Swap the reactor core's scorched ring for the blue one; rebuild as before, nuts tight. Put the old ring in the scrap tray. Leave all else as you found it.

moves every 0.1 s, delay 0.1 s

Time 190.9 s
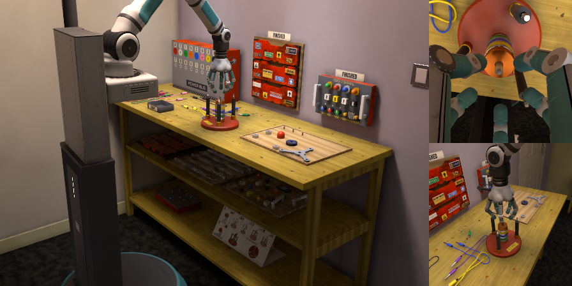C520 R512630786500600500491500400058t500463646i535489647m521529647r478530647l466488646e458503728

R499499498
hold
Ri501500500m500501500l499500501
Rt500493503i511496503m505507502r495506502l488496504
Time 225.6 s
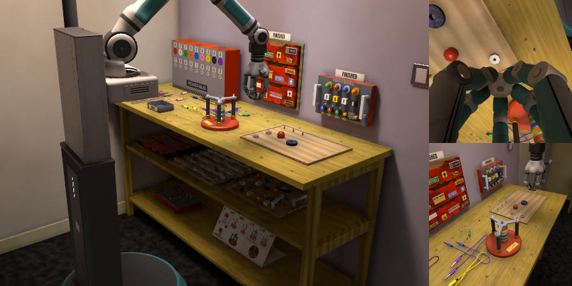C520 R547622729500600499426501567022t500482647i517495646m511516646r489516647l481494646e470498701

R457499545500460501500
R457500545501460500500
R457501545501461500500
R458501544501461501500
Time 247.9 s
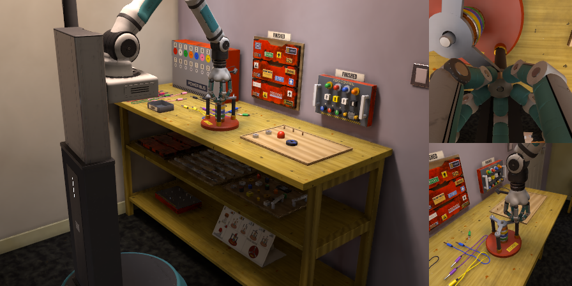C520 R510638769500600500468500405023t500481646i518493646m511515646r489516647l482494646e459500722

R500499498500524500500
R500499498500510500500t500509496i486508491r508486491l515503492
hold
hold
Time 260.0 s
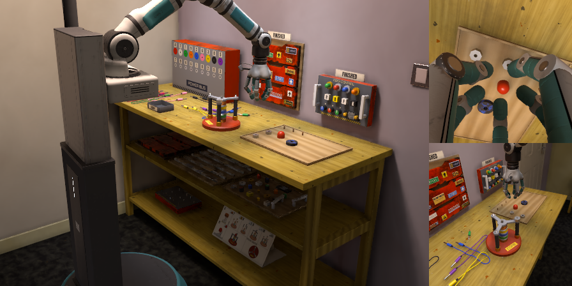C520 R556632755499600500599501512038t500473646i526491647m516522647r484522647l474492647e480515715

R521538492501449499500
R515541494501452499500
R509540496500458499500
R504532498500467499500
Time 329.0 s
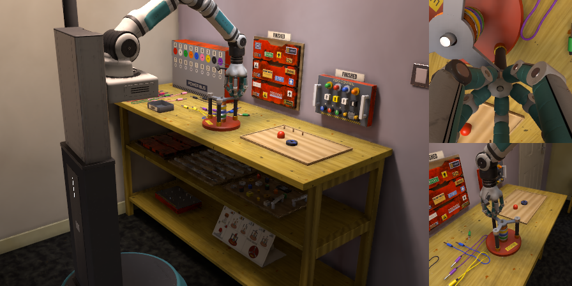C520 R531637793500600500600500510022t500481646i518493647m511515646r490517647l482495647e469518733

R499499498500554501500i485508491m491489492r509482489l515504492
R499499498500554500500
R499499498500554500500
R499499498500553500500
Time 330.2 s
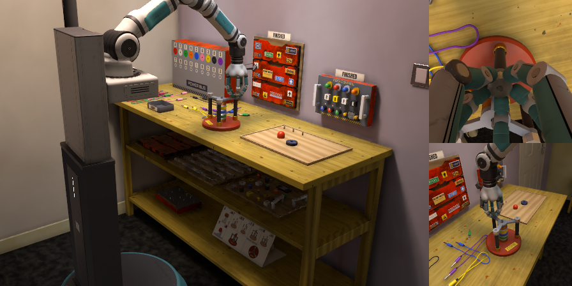C520 R531637792500600500448500415022t500481646i518494647m511515646r490516647l482494647e470518733

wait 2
Rt500508496i491505495m495493496r506488493l510503495
R499498499t500502499i498501499m499498499r502497499l502501499
Rt500499500i501500500m500501500r500501500l499500500
R499498498500497500500
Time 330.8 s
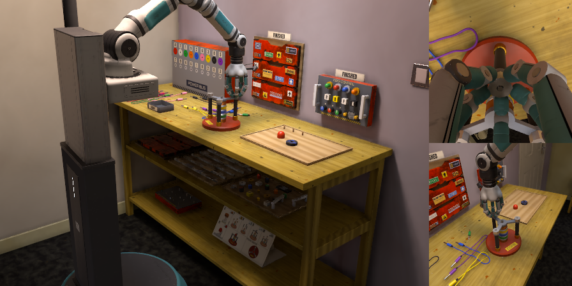C520 R531637792500600500444500417024t500480647i519493647m512516647r489517648l481494647e469518733

R500498498500489500500t500499500m500500499r499500500l499500500
R500498498500478500500i500500499m500500499r499500499
R500498499500464500500t500497499i503499499m502503499r497503499l496499499
R500498499500453500500t500494499i507498499m504506500r496505499l494498499
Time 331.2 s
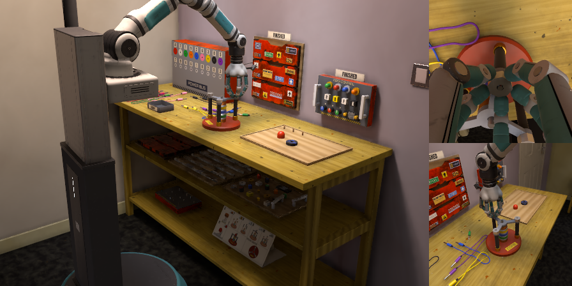C520 R531637792500600500465500406027t500478647i520493647m512517646r488518647l480494647e469517733

R500499499500447500500i506498500m505506500l495498500
R500499498500446501500t500498500i503499500m503503500
R499499498500447501500m501501500r499501500
R500499498501447500500r499500500
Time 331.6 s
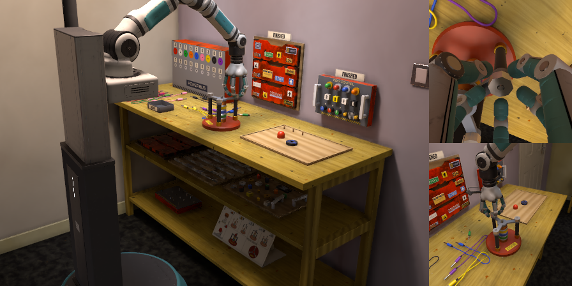C520 R531637792500600499540500408039t500473646i526492646m516522646r485522646l475492647e469518733

R500499499501446500500
R500499499500446500500
R499499499500447500500
R499499498500447500500
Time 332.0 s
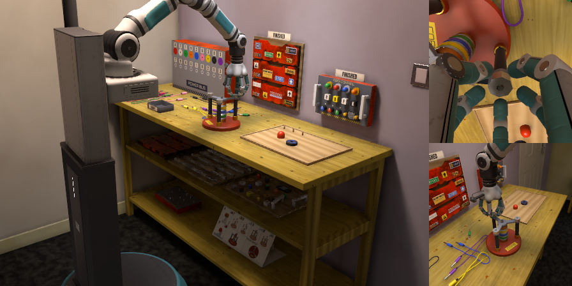C520 R531637793500600500593500463038t500473646i525492646m516522646r484522647l474492647e469518733

R500499498500447500500
R500499498500446500500
R500499499500446500500
R500498499500447500500
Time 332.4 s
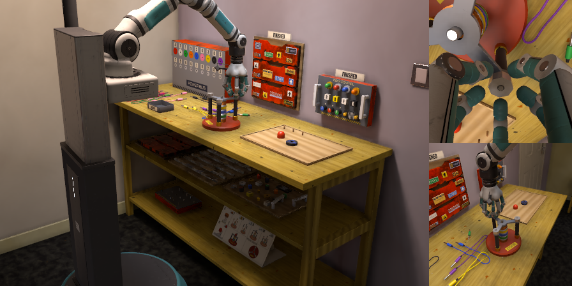C520 R531637792500600500592500540038t500473646i525492646m516522646r484522647l474492647e469518733

R499498499500447500500
R499499498500447500500
R499499498500446500500
R500499498500446500500
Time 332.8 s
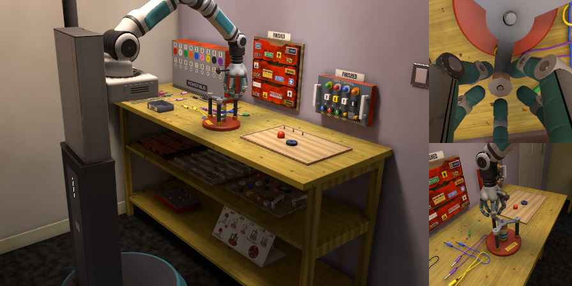C520 R531637792500600500537500593038t500473646i525492646m516522646r484522647l474492647e469517733

R500499499500447500500
R500499499500447500500
R499499499500446500500
R499499498500448500500
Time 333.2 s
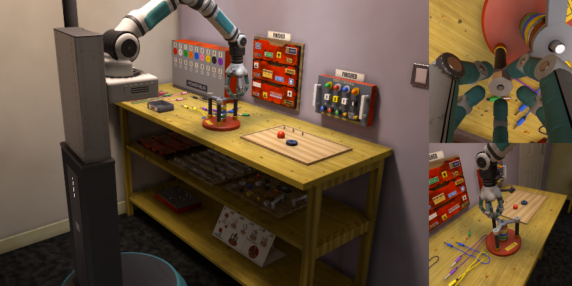C520 R531637793500600500460500592038t500473646i525492646m516522646r484522647l474492647e469518733

R500499498500458500500
R500499498500469500500
R500499499500483500500
hold
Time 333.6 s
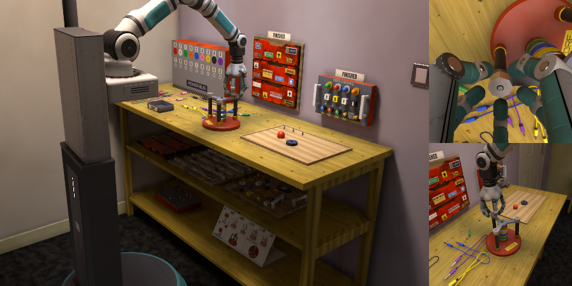C520 R531637792500600499417500556038t500473646i525492646m516522646r484522647l474492647e469518733

hold
R499499498
Rt500501500i499501500r501499500l502501500
Rt500504500i496502500m498497500r503496500l505502500
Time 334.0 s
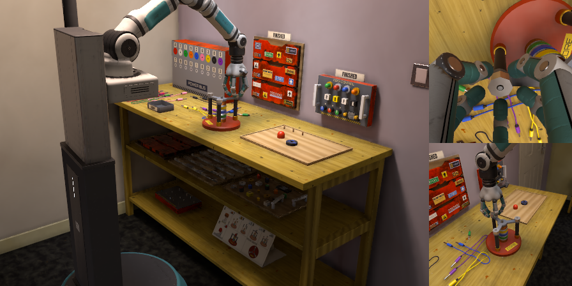C520 R531637792500600499416500555038t500473646i525492646m516522646r484522647l474492647e469518734

hold
R500500499t500504500i496501500m498497500r503496500l506502499
R500500499500502500500t500504500i495501500m498497500r503496500l506501499
R500500498500511500500t500504500m498497500r503496500l505501500
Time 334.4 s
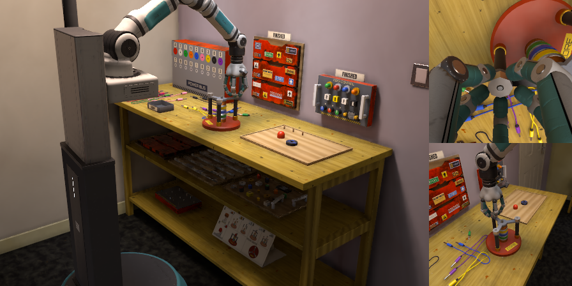C520 R531637793500600499416500555030t500478646i521493646m514520646r487518647l480494647e469518734

R499499498501522500500t500504500i495501500m498497500r503496500l500499500
R499499498501535500500t500499500i500500499m498497501r500500499l499499500
R499500498500545500500i500500499m498497500
R499500498500551500500m497496500
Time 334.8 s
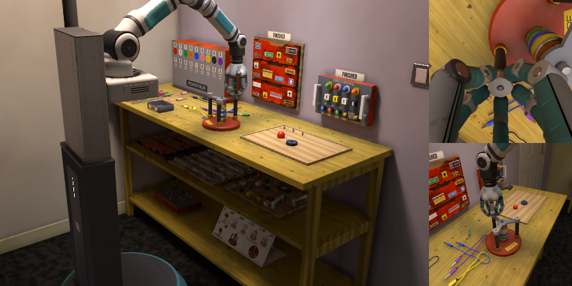C520 R531637792500600500444500583026t500479647i520493647m512517647r488518647l480494647e469518733

R500499499500552500500t500502500i498501500m498498499r502497499l503501499
R500499498500552500500t500506498i493503497m496495496r504493497l508502496
R500499498500552500500t500506497i492503496m495494495r505492496l510503495
R500499498500552500500
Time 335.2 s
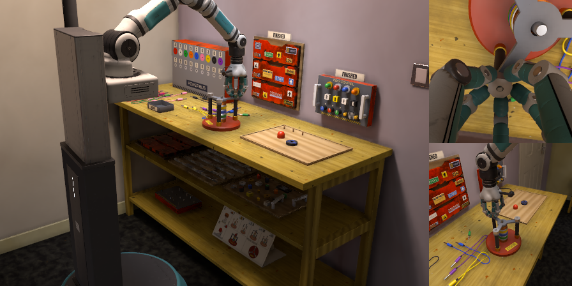C520 R531638793500600500516500599023t500480646i519494646m512515646r489517647l480494647e469518733

R500499498500552500500t500504498
R500498498500552500500l508501496
R500498498500552500500
R499499498500552500500
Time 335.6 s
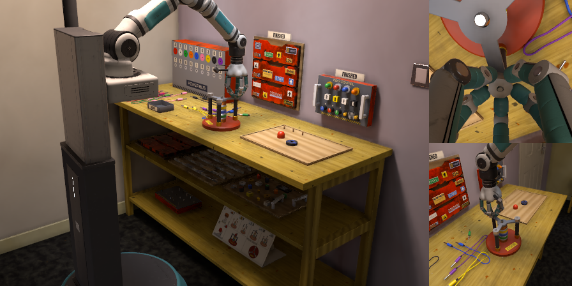C520 R531638793500600500580500560023t500480646i519494646m512515646r489517646l480495646e470518734

R499498498501552500500
R499498498501551500500
R499499498500552500500
R499499498500552500500
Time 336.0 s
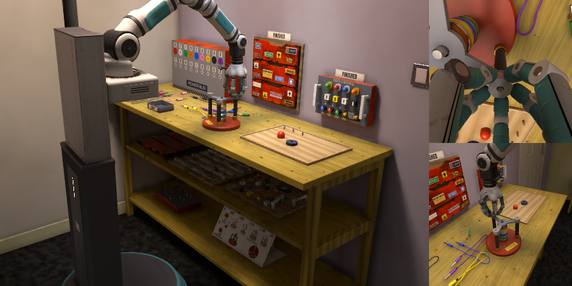C520 R531638793500600500599500488023t500480646i519493646m512515646r489517646l481495646e470518733

R499498498500552500500
R499498498500552500500i493503497m493496497l508500497
R499499499500550500500
R499499499500541500500i493505496m491498497l508498497
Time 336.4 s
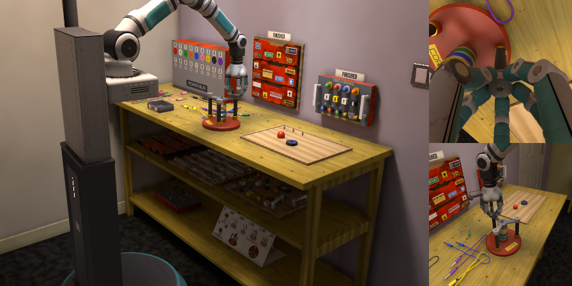C520 R531638792500600500564500423023t500480646i519492646m514514646r491517646l480496646e470518733

R500499498500530500500
R499499498500517500500i495506498m489499497r500490497l508499497
hold
hold
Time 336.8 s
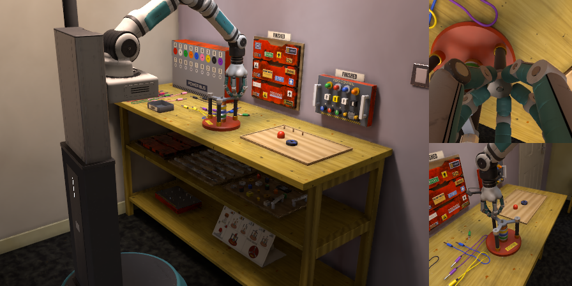C520 R531638793500600500532500405023t500480646i517492646m511516646r492518646l481495646e470518733

R499499498t500505498i496507497m494494497r498490497
Rt500507496i493508495m493492495r499487495l510500495
Rt500513493i486511490m489486490r503481490l518503490
R499499498500502500500t500518490i480513485m486480485r508475485l524505485
R499499498500507500500i480513485l524505485
R499498498500513500500r507475485
R499498499500516500500i481514486r506475485
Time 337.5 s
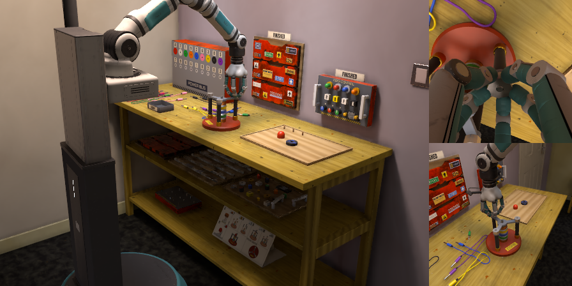C520 R531638792500600500527500404021t500481646i516492645m510515646r493517646l482495646e469518733

R499498499500515500500m486481485r505475485
R499498499501510500500
hold
R499498499500501500500i481516486r504474485l524503486
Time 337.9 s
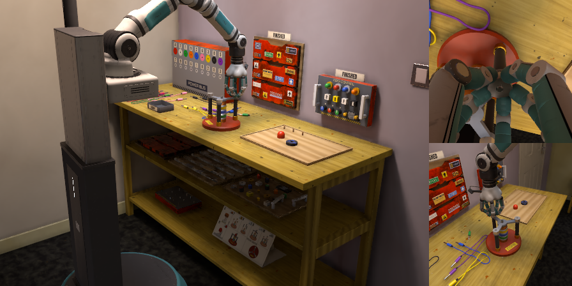C520 R531638792500600500509500400021t500481646i516492645m510514646r493517646l482495646e470518733

hold
Rt501517490i481517486m487481486r503473485
R499498499500501500500
R499498499500505500500
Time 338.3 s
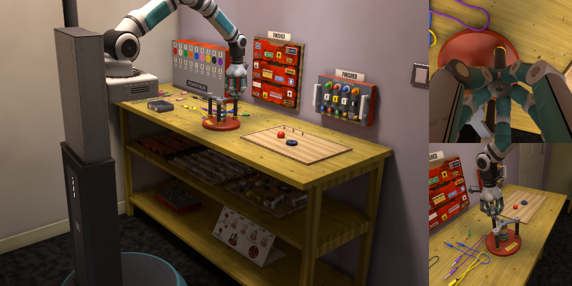C520 R531638792500600500508500400021t500481646i516492645m510514646r493517646l482495646e470518733

R499498499500510500500i482518485r502472484
R499498499501513500500
R499498499501512500500
R499498499500508500500
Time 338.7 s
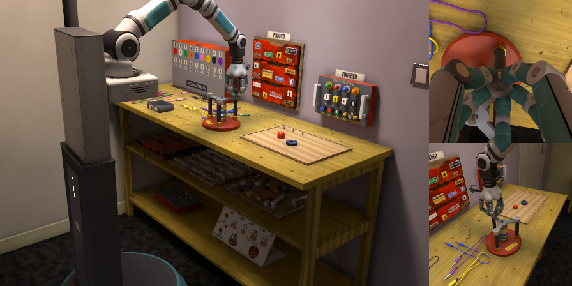C520 R531638792500600500495500400021t500481646i517493645m510514646r492516646l482495646e470518733

hold
Rt501518490m488480486r501471484
hold
R499498499500501500500t501518490i482519486
R499498499500505500500
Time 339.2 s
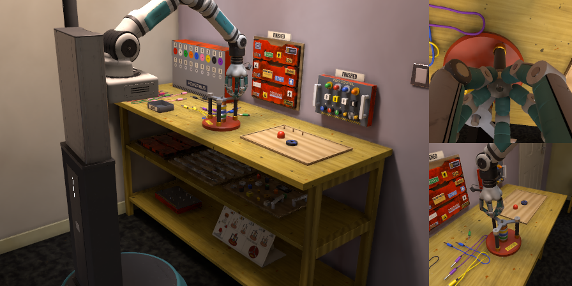C520 R531638792500600500490500400021t500481646i517493645m510514646r492516646l482495646e470518733

R499499499501510500500
R499499499501513500500
R499498499500513500500
Rt501518490i482520485m488480486l524502486
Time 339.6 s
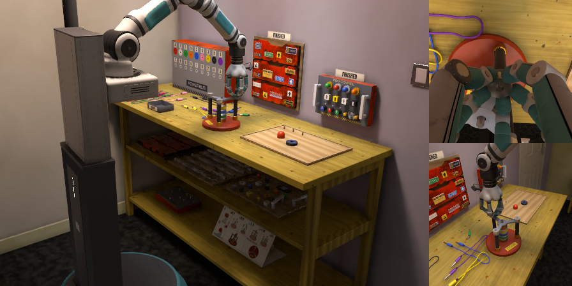C520 R531638792500600500477500403021t500481646i517492646m511514646r492516646l482495646e470518733

hold
R499499499500502500500
Rt501518490i482521485
hold
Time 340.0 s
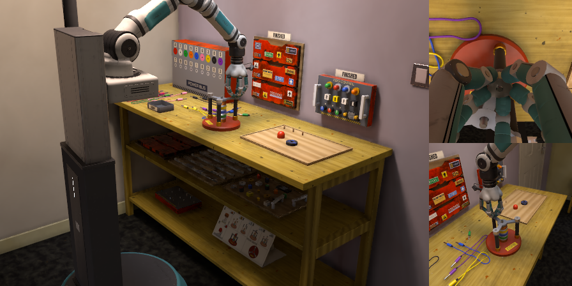C520 R531638792500600500473500404021t500481646i517492646m511514646r492516646l482495646e470518734

R499499499500502500500
R499498499500506500500
R499498499501511500500
R499499499501513500500t501518489i482521484l525501486
R499499499500513500500
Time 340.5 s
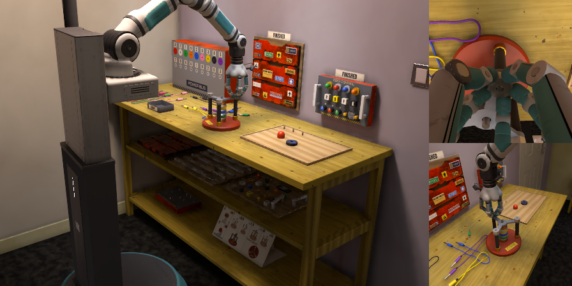C520 R531638792500600500467500406021t500481646i517492646m511514646r493517646l482496646e469518733

R499499499500509500500
hold
Rt501518489l525499486
Rt501518489
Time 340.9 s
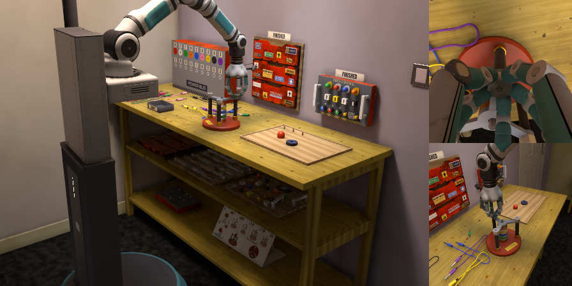C520 R531638792500600500456500410021t500481646i517492646m512514646r493517646l482496646e469518733

Rt501514492i484514488m490485490r503478488l518502490
R499498499t500505498i495505497m497495497r501493497l507500497
Rt500499500i501500500m500501500r499500500l500499500
Rr499500500l499499500
Rm500500499r498500500
Rt500500499i500501500l499499500
Rt500497500i502501500m501502500r497501500l497499500
Rt500494500i506500500m503506500r493504500l495498500
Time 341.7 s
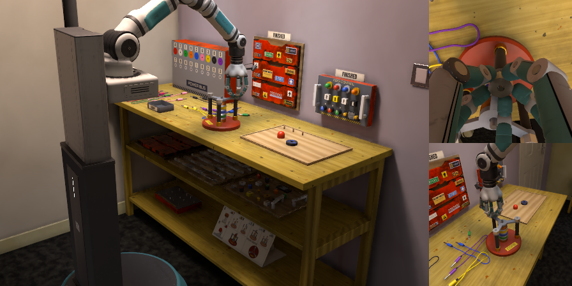C520 R531638793500600500456500410026t500479646i519490646m513516646r493519646l480495646e469518733

Ri508501500m503506500r492504500l495497500
Ri506501500m502504500r494502500
Ri502501500
hold
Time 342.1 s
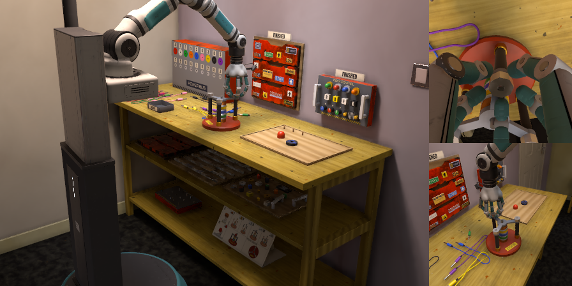C520 R531638793500600500455500411038t500473646i526492646m516521646r485522646l475492646e469518733

R500498498
hold
hold
R500498499
hold
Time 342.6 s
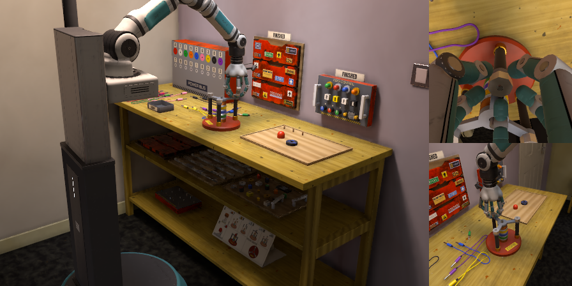C520 R531637792500600500455500411038t500473646i525492646m516521646r484522646l474492646e469517733

hold
hold
R499493498t500496500i504499500m502503500r498502500l497499500
R499486498
R501481497500499500500l497499500
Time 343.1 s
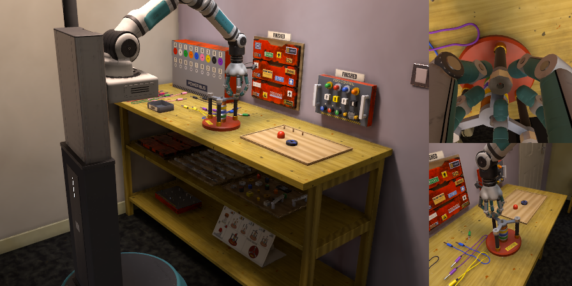C520 R531636792500600500455500410041t500471646i527491646m517522646r484523646l473492646e469517733

R504481495500498500500
R512485486500496500500
R521489476500494500500
R532492464500492500500
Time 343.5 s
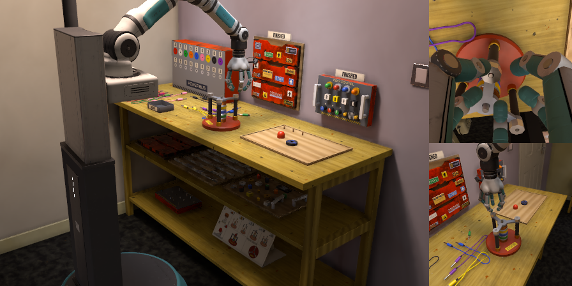C520 R534629789500600500459500409044t500469646i529491646m518524646r483524646l471491646e469514730

R539495456500490500500
R542497453500489500500
R542499453500489500500
R543500453500489500500
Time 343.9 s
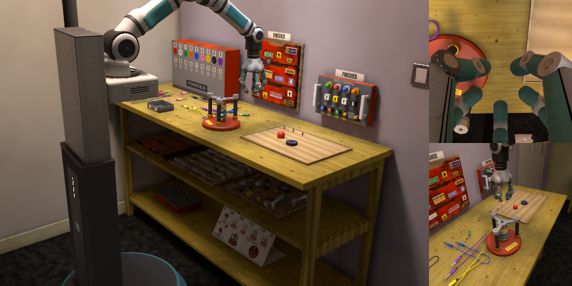C520 R551627771500600500473500404045t500469646i529491646m518524646r482524646l471491646e475514723

R542503452500489500500
R541510453500488499500
R539519455500487499500
R534531461499487500500
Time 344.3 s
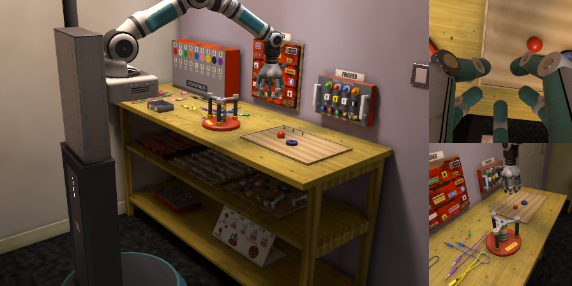C520 R569630751500600500490500400045t500469646i529491646m518524646r482524646l471491646e484520714

R528541468500487500500
R519545479500488499500
R510542488500490499500
R503531496500493499500
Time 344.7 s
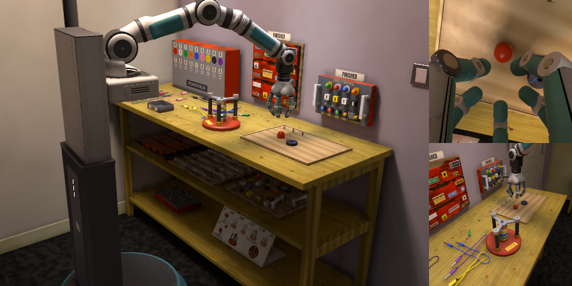C520 R580648739499600500509500400045t500469646i529491646m518524646r482524646l471491646e494535709

R500519499500496499500
R499508499
hold
hold
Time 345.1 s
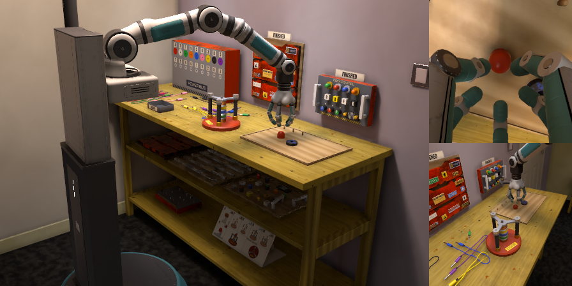C520 R580656739500600500514500401045t500469646i529491646m518524646r482524646l471491646e496542710

hold
hold
hold
R499498501
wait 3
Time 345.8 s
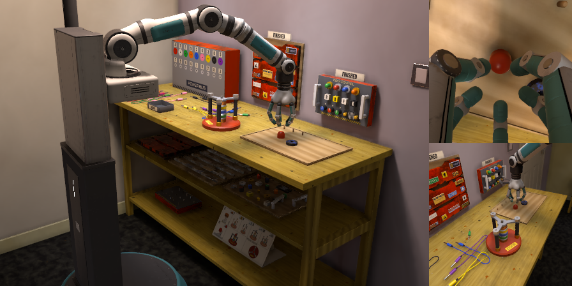C520 R580655739500600500514500401045t500469646i529491646m518524646r482524646l471491646e496542710

R499504501
R500509503
R500517502
R499522500
R499521499
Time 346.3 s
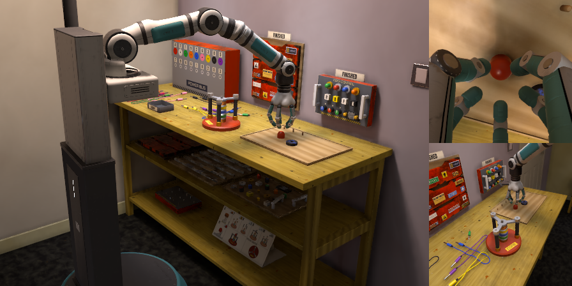C520 R580659740500600500514500401045t500469646i529491646m518524646r482524646l471491646e497545710

R499516499
R499512500
R499509500
R499505499
